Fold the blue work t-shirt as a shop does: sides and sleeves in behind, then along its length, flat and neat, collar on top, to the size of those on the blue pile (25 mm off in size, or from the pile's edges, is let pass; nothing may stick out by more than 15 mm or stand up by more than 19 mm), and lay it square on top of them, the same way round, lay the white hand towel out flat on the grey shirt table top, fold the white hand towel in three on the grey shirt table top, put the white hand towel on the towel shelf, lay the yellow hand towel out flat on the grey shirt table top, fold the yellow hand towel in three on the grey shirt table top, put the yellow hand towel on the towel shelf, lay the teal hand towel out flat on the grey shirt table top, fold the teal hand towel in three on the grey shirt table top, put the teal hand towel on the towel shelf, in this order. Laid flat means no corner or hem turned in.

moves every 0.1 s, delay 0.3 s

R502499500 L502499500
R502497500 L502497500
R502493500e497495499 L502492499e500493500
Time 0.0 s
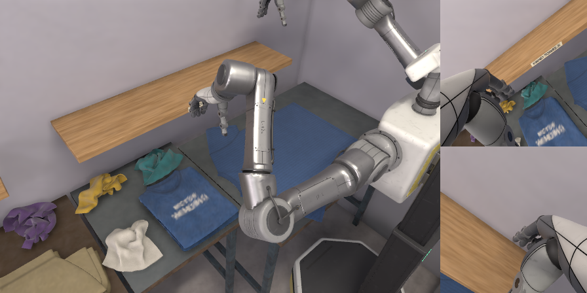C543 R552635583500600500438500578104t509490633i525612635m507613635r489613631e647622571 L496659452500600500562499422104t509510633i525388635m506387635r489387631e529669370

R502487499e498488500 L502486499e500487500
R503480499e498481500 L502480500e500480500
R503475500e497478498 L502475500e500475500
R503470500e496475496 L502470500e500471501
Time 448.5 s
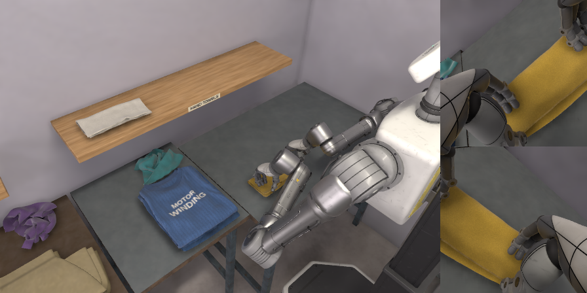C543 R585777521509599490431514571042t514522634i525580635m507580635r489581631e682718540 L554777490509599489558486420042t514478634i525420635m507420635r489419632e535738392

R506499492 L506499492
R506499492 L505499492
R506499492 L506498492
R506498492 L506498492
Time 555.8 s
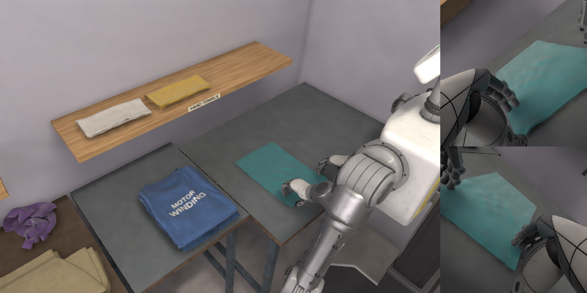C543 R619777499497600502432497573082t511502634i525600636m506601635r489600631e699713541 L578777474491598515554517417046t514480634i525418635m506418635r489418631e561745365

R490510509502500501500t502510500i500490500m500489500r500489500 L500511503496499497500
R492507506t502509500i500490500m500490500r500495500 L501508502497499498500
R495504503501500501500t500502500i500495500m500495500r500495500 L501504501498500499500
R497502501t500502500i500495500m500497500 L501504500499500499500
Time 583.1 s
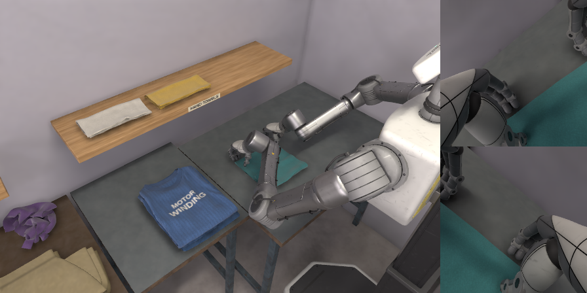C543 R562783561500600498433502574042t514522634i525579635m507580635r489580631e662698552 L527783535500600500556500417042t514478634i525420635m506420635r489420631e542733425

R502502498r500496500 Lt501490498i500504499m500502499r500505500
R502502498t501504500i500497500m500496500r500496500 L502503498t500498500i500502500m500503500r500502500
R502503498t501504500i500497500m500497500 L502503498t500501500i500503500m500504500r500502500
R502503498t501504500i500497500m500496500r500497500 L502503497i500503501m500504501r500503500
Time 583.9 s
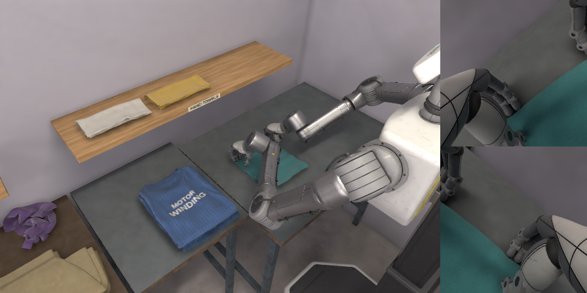C543 R563783561499600500433500574031t515526634i525573635m507572635r489573631e664699552 L528783534500600499556499417032t515474633i525426635m506427635r489427631e542734424

Rt501504500i500497500 L503503496t501482496i499510497m500505498r500503500
R502502497i500497500m500496500r500497500 L503503497t501481495i499511497m500506498
R502503497500500500500t501504500i500497500 L502502498500499500500t501483495i500508498m500505499r500503500
R501503497499501499500i500496500m500496500r500497500 L501501497499500500500t500490497i500505499m500504499r500504500
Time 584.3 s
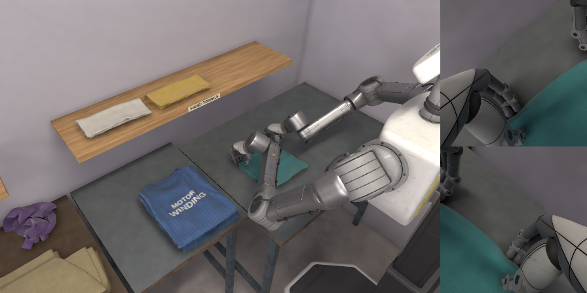C543 R564783560500600499433500574024t515530634i525570635m507569635r489569631e664699552 L529783533501600499556498417019t516467632i524433634m506431634r489432631e541733423

R502502497t500503500 L501501497499500499500t499492498i500505499m500504500r500504500
R502502497t500503500i500496500m500497500r500497500 L502501497499500499500t499492498i499506499m500504500r500503500
R502502497499500500500t500503500 L502501497t500491497i499507498m500505499r500503500
R502502496499500499500t500503500i500496500m500497500r500496500 L502502497498500499500t500490497i499508498m500506499r500503500
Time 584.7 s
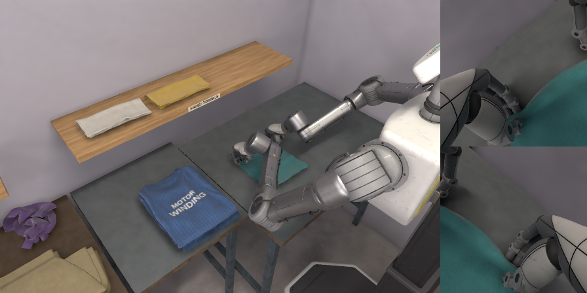C543 R565783560501600498433502575016t516533634i525565635m507565635r489566631e664698552 L529784533502600498556497417003t518456630i524438633m506436633r489436632e541734423

R502502496499500499500t500503500 L502502497t500490497i499509498r500503500
R501502496499500499500t500503501i500496500m500496500r500496500 L502502497498500499500t500489497m500506499
R501502497498500499500i500495500m500495500r500495500 L502502496498500499500t500488496i499510497m499506498r500503500
R501502497498500498500t500503501i500495500m500495500r500495500 L502502496498500498500t500487495i499511497m499507498
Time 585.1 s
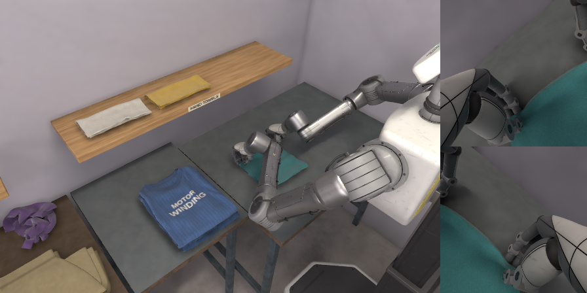C543 R566783559502600497433503575008t516537634i525562635m507562635r489561631e665698552 L530783532503600496556495417002t518456631i524439634m507437634r489440632e541733423

R501502497t501504500i500494500m500494500r500495500 Lt501487495r500503500
R501502497t501505500i499493499m500493499r500495500 Lt501486495i498511496m500507498
R501500497t501507500i499498499m500493499r500496500 L500500498499500500500t501485494i498511496m500507497
R501498497t501509498i498493498m499495498 L500498498t501485494i498512496m500507497r500501500
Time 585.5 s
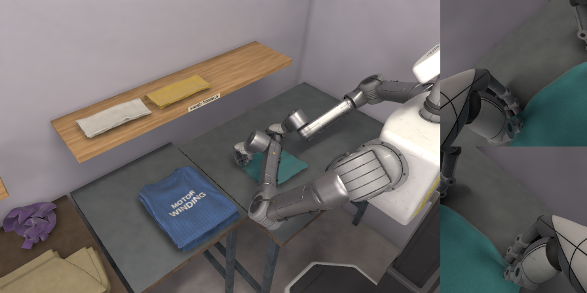C543 R566783559504600495434506574003t517540635i526558637m507558637r489556631e664697553 L530783532505600495556493417001t518457632i525440635m506439635r489443632e541733424

R502495496t502519493i497487495m499491495e499495503 L501494497t501485494
R503492495t503527489i496483493m499488494 L502491495t501484494m500507497r500501500
Rt504529489i496483493m499488494 L502492496t501484493i499512495m500508497r500501500
R501496498t503528489 Lt501483493
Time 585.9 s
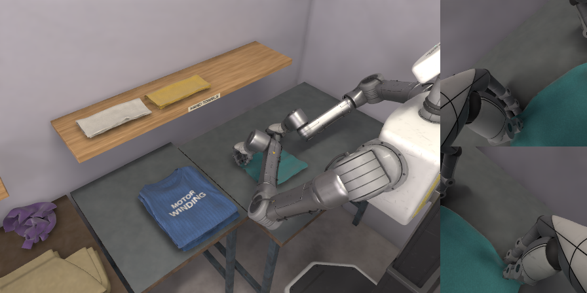C543 R566782558504600495434506574000t517540636i525556636m507557637r489552631e664696553 L530782531505600494556492417001t517457632i524440635m506440635r489444632e541733424

Rt503528489i496483493 Lt501483493r500501500
Rt503528489 Lt501483493
Rt503528489 Lt501483493
R501498499t503528489i494486494 L500498499t501483493
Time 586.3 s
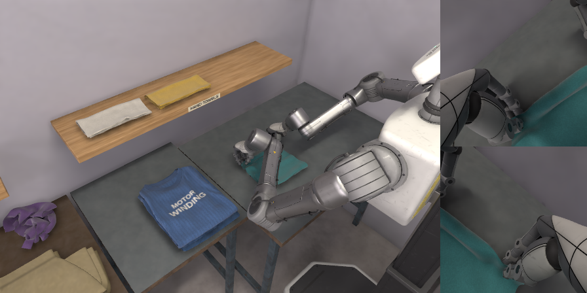C543 R567780557504600495434506575000t517540636i527553636m508557638r489552631e665695554 L531781530505600494556492417001t517457632i525441635m507441635r489445632e540734423

R501495499t503528489 L501495499t501483493
R501492499t503528489 L502491499501500501500t501483493
R502490498t503528489 L503488498502500501500t501483493
R503488497501500501500t503528489 L503486496502500501500t501483493
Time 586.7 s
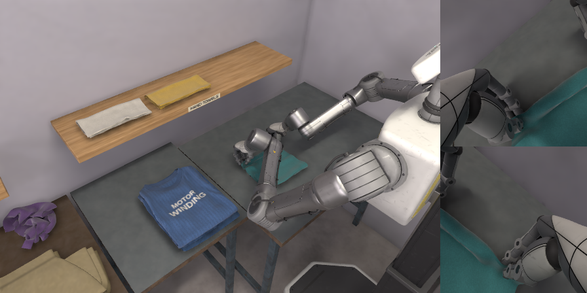C543 R567780557504600495434506574000t517540636i529552635m508556637r489552631e665695554 L531780531505600494556492417001t517457632i525441635m507441635r489446632e540733423

R505487495t503528489 L504485494502500501500t501483493
R506487493502500502500t503528489 L505486493502500502500t501483493
R505489492t503528489 L505488493t501483493
R504491493501500501500t503528489 L504491495501500501500t501483493
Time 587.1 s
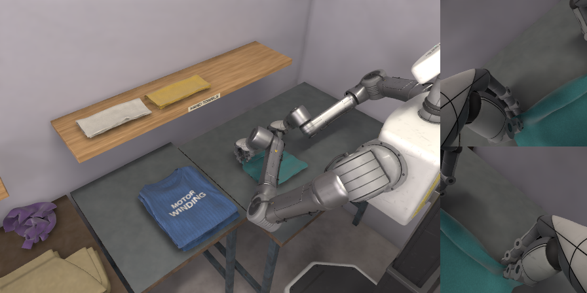C543 R568775556503600496434505575000t517540636i529552635m508556637r489552631e667693555 L532775530503600497556496417001t517457632i525441635m507441635r489446632e540734421

Rt503528489 L502495497t501483493
Rt503528489 Lt501483493
Rt503528489 Lt501483493
Rt503528489 L500499499t501483493
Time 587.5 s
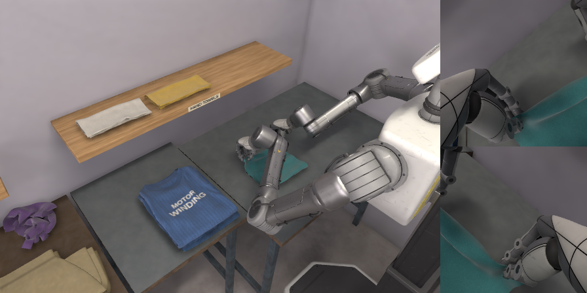C543 R569772554501600497433503575000t517540636i529552635m508556637r489552631e669692556 L533771528501600498556498417001t517457632i525441635m507441635r489446632e540735420

Rt503528489 Lt501483493
Rt503528489 Lt501483493
Rt503528489 Lt501483493
Rt503528489 Lt501483493
Rt503528489 Lt501483493
Rt503528489 Lt501483493
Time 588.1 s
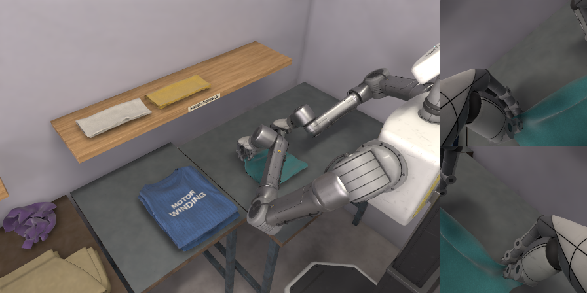C543 R569772554501600497433503575000t517540636i529552635m508556637r489552631e669692556 L533771528501600498556498417001t517457632i525441635m507441635r489446632e540735420

Rt503528489 Lt501483493
Rt503528489 Lt501483493
Rt503528489 Lt501483493
Rt503528489 L501498498t501483493
R501497498501500500500t503528489 L501497498501500500500t501483493
R502495497t503528489 L502495497t501483493
R504493495501500501500t503528489 L504492494501500501500t501483493
R506491494501500502500t503528489 L506490491501500501500t501483493e497499494
R508490491502500502500t503528489 L509490487502500501500t501483493
R510490488502500502500t503528489e507497502 L511490486502500501500t501483493
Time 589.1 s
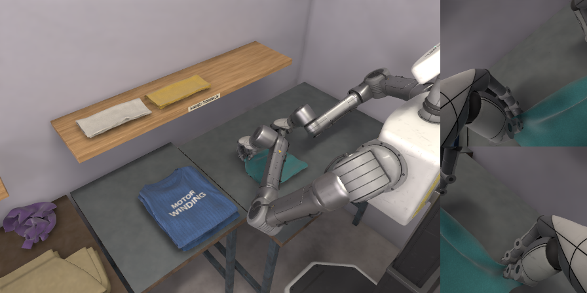C543 R570771554501600498433502575000t517540636i529552635m508556637r489552631e670692556 L534769527501600499556499417001t517457632i525441635m507441635r489446632e540735419

R511492486503500502500t503528489 L512490484503500502500t501483493
R511493485503500502500t503528489 L513490484503500502500t501483493
R511494484503500502500t503528489 L514493483503500502500t501483493
R512495483503500503500t503528489 L515495482503500503500t501483493
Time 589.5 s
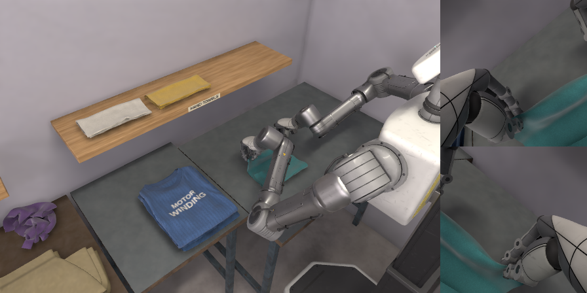C543 R573767550497600501434497575000t517540636i529552635m508556637r489552631e674691557 L538765522499600503556503417001t517457632i525441635m507441635r489446632e540737413

R512498483503500503500t503528489 L514499481503500503500t501483494
R513502484503500502500t503528489 L514502482503500502500t501483494
R512504484503500502500t503528489e507508496 L514504482503500502500t501483494i497512496
R512505483502499503500t503528489 L515506482503500502500t501483493i497513495m499508497r500501500
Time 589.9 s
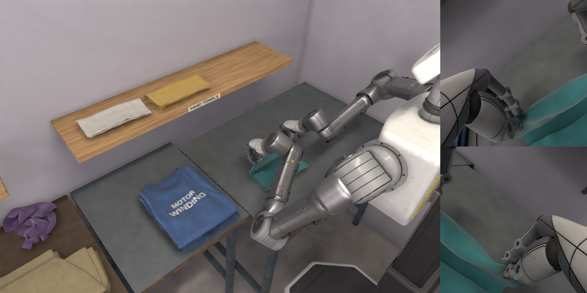C543 R578765543493600506434491574000t517540636i529552635m508556637r489552631e678694555 L544763515495600507556509418001t517457632i525441635m507440635r489446632e543740406

R512506484502500503500t503528489 L514507483503500502500t501483493
R513507484503500502500t503528489 L513508485503500502500t501482493e506504482
R512508484503500502500t503528489 L512510485503500502500t501482493i498514495m499508496
R511510486503500503500t503528489 L511512485503501502500t501482493
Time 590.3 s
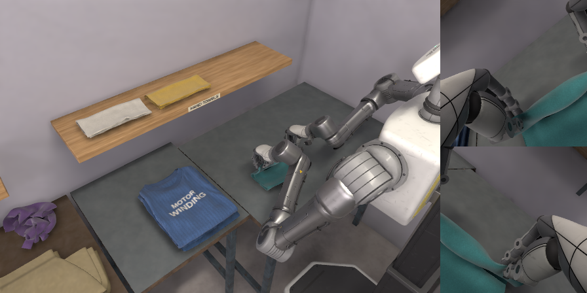C543 R583767538490599509434486574000t517540636i529552635m508556637r489552631e682699553 L549766508492599512556514418001t517457633i524440635m507440636r489446632e547743398

R510512488503500503500t503528489 L509515487503500502500t502482493m500509496r500501500
R509512491503500502500t503528489 L508515490503500502500t502481492
R506512493503500502500t503528489e502509495 L506515493503500502500t502481492
R503512494502500502500t503528489 L503513494503500502500t502481492i498514494
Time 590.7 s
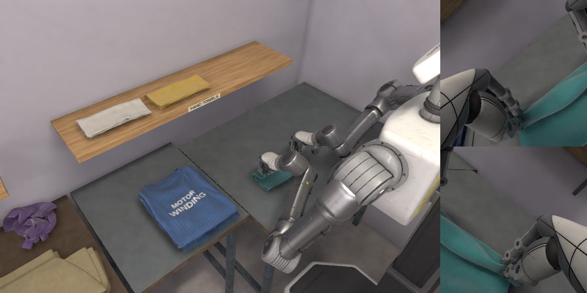C543 R587771532486598514435481573000t517541636i529552635m508556637r489552631e686704549 L553771503489598516555519419001t517458633i525441636m506441636r489447632e551745390

R501508496t503528489 L501510496t502481492
R501505497501500501500t503528489 L501506497t502481492
Rt503528489 Lt502481492
Rt503528489 Lt502481492
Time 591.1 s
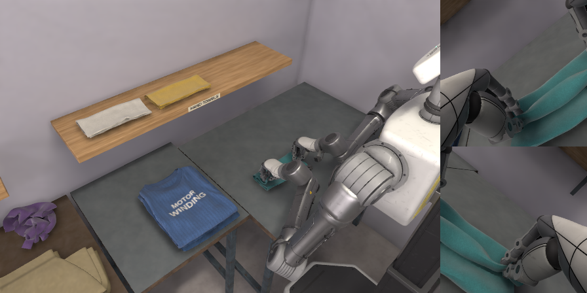C543 R589776530484597516435477573000t517541636i529552635m508556638r489552631e687708547 L555776501487597519555524420000t517457633i526441636m507441636r489447632e554746385

Rt503528489 Lt502481492
Rt503528489 Lt502481492
R500499499499500499500t503528489i493488495 Lt502481493
R500499499497500497500t502521492i494493497m499493495r500503500 L501498499497500498500t501487495i497509496m499505497r500497500
R501498498494500494500t502513497i496497499m499495497 L501498498493500495500t500496499i498503498m499501498r500494500
R501498498492500492500t500503499i498504500m499502498r500507500 L502498498491500493500t499506501i499495499m500494499r500489500e491496514
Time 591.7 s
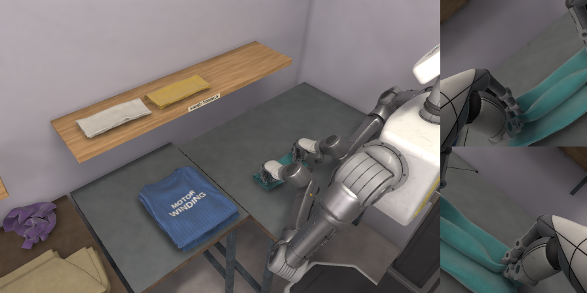C543 R589777530483597517435476573000t517541636i529552635m508556638r489552631e687708547 L555777501487597519555523420000t517457633i526441636m507441636r489447632e554746385

R501498499491500492500t501505499i499502500m499499498r500502500 L502498497490500493500t499504502i500498500m500498500r500493500e491496515
R501498498491500492500t501502498i499506499m499501498r500504500 L501497498490500494500t499507501i500495500m500495500r500493500
R501498498491500492500t501506498i499505499m500499499r499500500 L501498498490500493500t499503500m500498500
R501498499492500492500t501502498i499509499m500502499r500504500e490485509 L500498499491501493500t499505500i500495500m500495500r500494500
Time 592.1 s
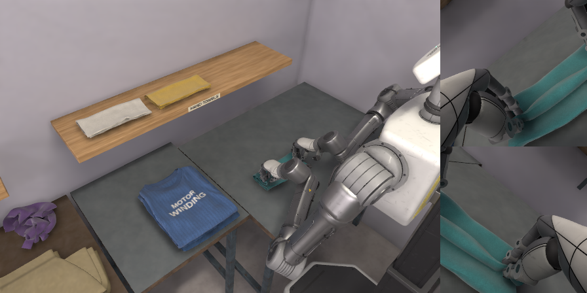C543 R589777529492599508434489574000t517540636i526555636m507558636r489557631e685705549 L556777500494599510556512418006t517460634i524438635m506438635r489439632e551745389

R500498500492500492500t500502498i500505498r500502500 L500498498491501494500t500501500i500499500m500499500r500499500
R500498499493499493500t500498498i500505498m500505499r500505500 L500498499492500495500t499503500i500497500m500496500r500497500
R501498498494500495500t500497499i501500500 L501500498493500496500t500501500i500499500m500499500r500499500
R502500498497500497500t499493500i500502501m500507500r500506500 L501501497496500497500t499504500i500495500m500495500r500495500
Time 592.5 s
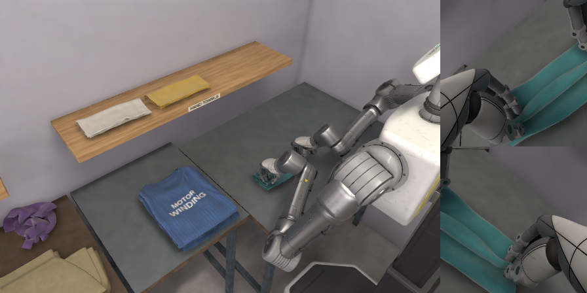C543 R590776529503600496434505575004t517542634i524563635m506560635r489560631e682700552 L556777499503600497556495417017t516466634i525433635m506433635r489432632e549744395

R502501497t498491501i500504501m500507501r500508500 L502501497t499507500i500493500m500493500r500493500
R504501494t498489501i500508501m500509501r500510500 L504500495t498510500i500490500m500490500r500490500
R505499492t498489501i500510501m500509501r500511500 L506499494t499509500i500491500m500492500r500491500
R506499492t498489500i500511500m500510500r500511500 L506499493m500495500
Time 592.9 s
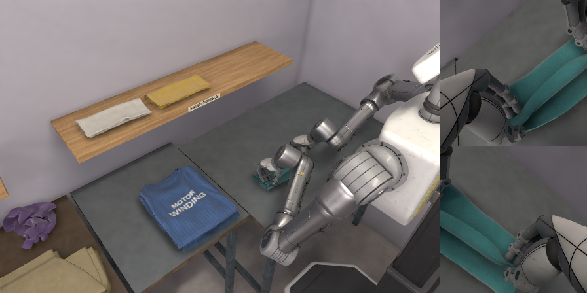C543 R591777528509599489434514574013t516537633i525566635m507567634r489566631e680698553 L557777498509599489555486418023t515469634i525430635m506429635r489429632e549744397

R505499493t499493500i500507500r500507500 L506499493
R506499493 L505499493
R506499492 L505499493
R506499492 L506500492
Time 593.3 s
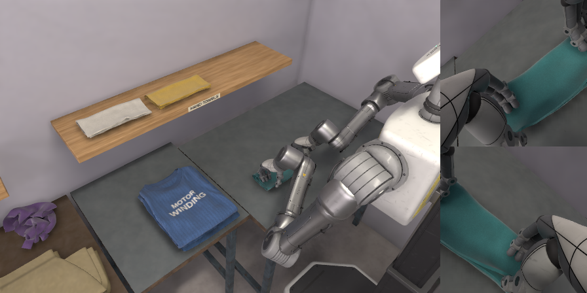C543 R593777525509599489434514574039t514523634i525579635m507579635r489580631e682699553 L559777496509599489555486418043t514479634i525419635m506420635r489419632e551745396

R506499492 L506500492
R506499492 L505499492
R505498492 L505497493
R505498492e500499501 L506497493
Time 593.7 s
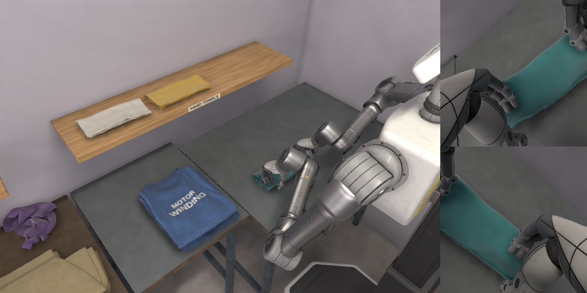C543 R595777523509599489434514574043t514521634i525580635m507581635r488581631e683700552 L561777493508599489555486418044t514479634i525419635m506419635r489418632e552745393

R505497492 L506497493
R506497492 L506498492
R506497492 L506498492
R507498492 L506498492
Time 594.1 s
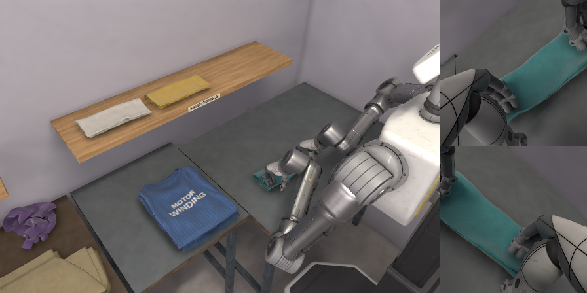C543 R597776520509599489434514574043t514521634i525580635m507581635r488581631e684701552 L563776490509599489555486418044t514479634i525419635m506419635r489418632e553746391

R506498492t500499500i500501500m500501500r500501500 L505497493t500501500m500499500
R505496492 L505495494501500501500e499499498
R505493493501500501500t500498500i500501500m500501500r500501500 L505493493502500502500i500499500
R505490493503500503500i500502500m500501500r500501500 L505491493503500502500t500501500i500498500m500499500r500498500
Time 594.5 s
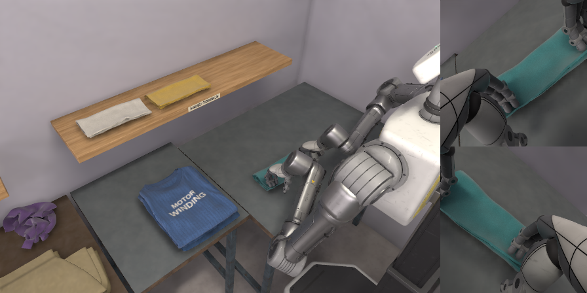C543 R600775517509599489434514574043t514521634i525580635m507581635r488581631e685702551 L566776488509599489555486418044t514479634i525419635m506419635r489418632e554746389

R505488493504500504500m500501500 L504489494504500502500t500501500
R503489496505500504500i500501500 L501489497504500503500m500499500
R499491500505500504500 L497491501505500504500
R496493504505500504500e498498501 L492492507505500504500
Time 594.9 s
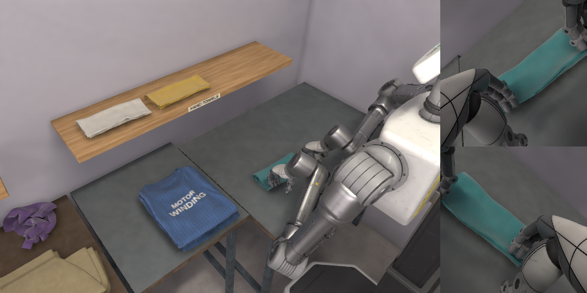C543 R601772514506599491434511574047t513520634i525582636m507582635r488583631e687702551 L567772485506600492555490417046t514480634i525418635m507418635r489417632e555746387

R494494507504500504500 L489494511505500503500
R493495508504500503500 L489495511504500503500
R494497507503500503500 L491497509503500502500
L495498505502500501500
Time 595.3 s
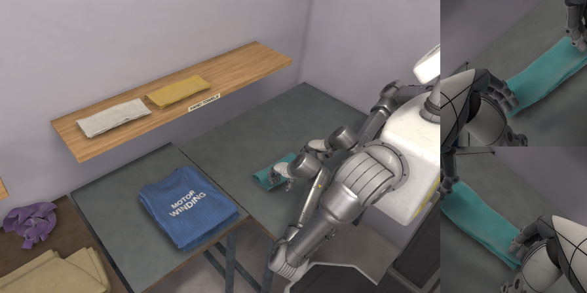C543 R601769515501600498433502574047t513519634i525583635m507582635r488583631e687702551 L565769487501600499556499417047t513481634i525417635m507417635r489417632e553746387

L498499501
hold
hold
L497500501500499500500
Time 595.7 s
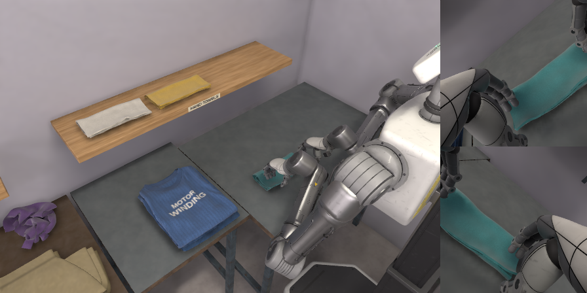C543 R598768518497600501433497574047t513519634i525583635m507582635r488583631e687702551 L562768491499600502556503417047t513481634i525417635m507417635r489417632e552745388

L493501504499499499500i500501500r500501500
L489503508497499498500
L487505509496498497500m500501500e490496514
L487507509496498497500e491496514
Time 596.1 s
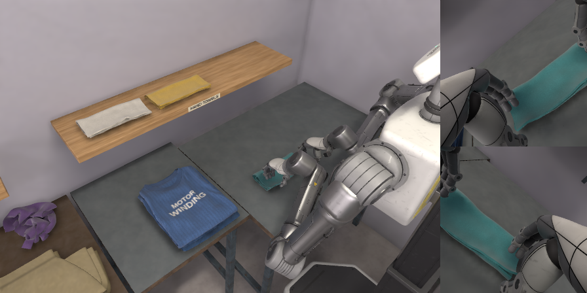C543 R599768518497600501433497574047t513519634i525583635m507582635r488583631e687702551 L561768492499600502556502418047t513481634i525417635m507417635r489417632e552745388

L487508508496498497500
L490510507496499497500
L492511507497499498500
L495510505498500498500
